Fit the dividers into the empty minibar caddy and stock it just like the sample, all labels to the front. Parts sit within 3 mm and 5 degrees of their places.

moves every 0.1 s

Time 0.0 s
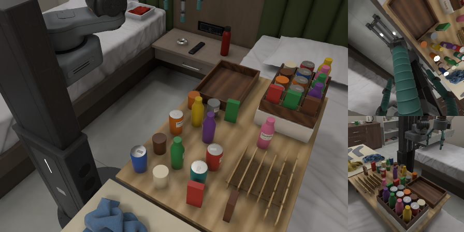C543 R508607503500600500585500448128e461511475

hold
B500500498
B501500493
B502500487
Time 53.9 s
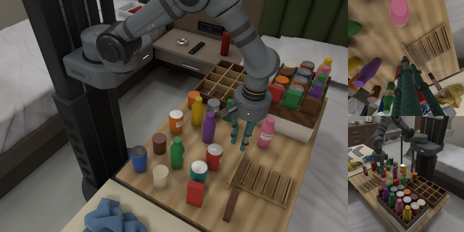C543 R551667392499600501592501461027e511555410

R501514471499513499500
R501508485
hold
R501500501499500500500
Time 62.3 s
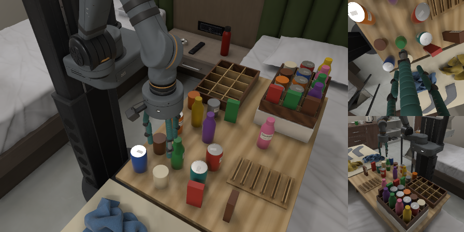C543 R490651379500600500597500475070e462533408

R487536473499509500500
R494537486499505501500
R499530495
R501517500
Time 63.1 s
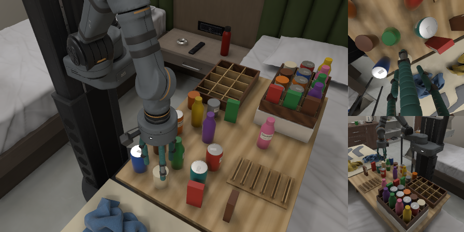C543 R488665374500600500595500469070e468541396

R500501500
R500510500
R499519501
R499522501500500501500
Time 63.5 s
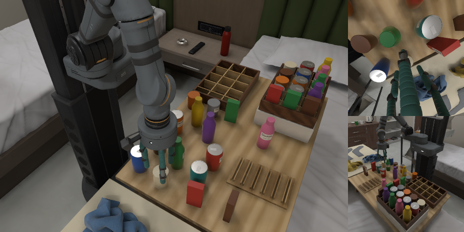C543 R488671374500600500595500469070e470543394

R500520501500500501460e508514491
R501513500500499500460
R499505500500499499460
R500501500500500499460
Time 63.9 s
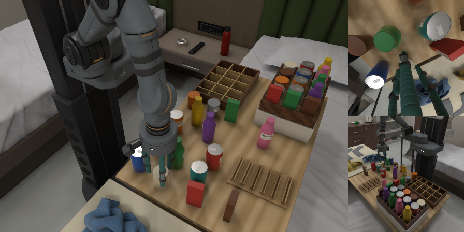C543 R488676374500600500595500470055e472547391

R500500500500500500460
R500499500500500500460
R500499500500500500460
R500500500500500500460
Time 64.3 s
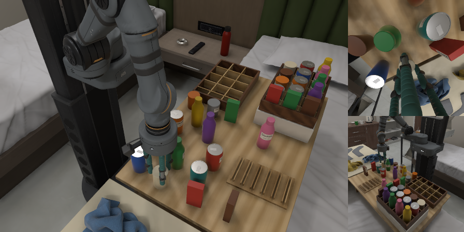C543 R488675374500600500595500470048e472547391

R500500500500500500460
hold
hold
R500486500
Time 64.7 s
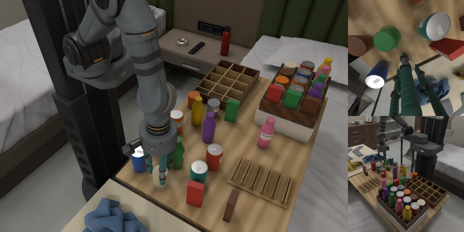C543 R488675374500600500595500470048e472547391

R500471500
R500458501
R500451501
R502447503
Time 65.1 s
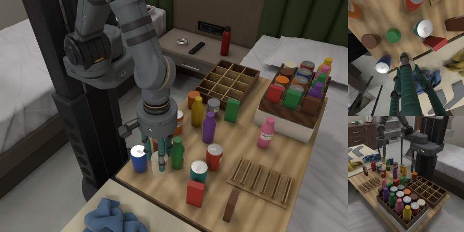C543 R488656374500600499595500470047e463537400

R504448508
R508452517500499501500
R512458527500498501500
R517468537501497500500
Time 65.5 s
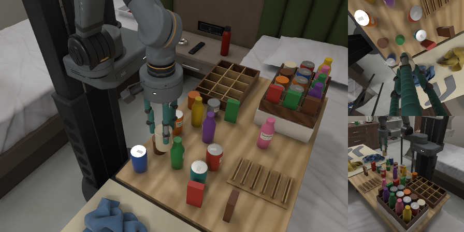C543 R492636383500600499596499471047e455530414

R521480544501497500500
R522492548501497501500
R523499549501497501500
R523503550501497500500
